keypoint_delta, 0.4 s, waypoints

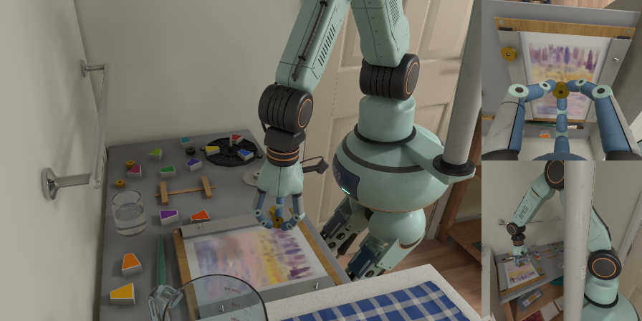R 77 500 590, 0 100 0, -19 0 -98, 19, tips 0 -18 145, 14 9 145, -15 9 145. Base. Camera 1425, 0 51 86, 100 0 0

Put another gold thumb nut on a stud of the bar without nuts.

R569508398479500501520499495t500530481i468478471m532478472 B500500500
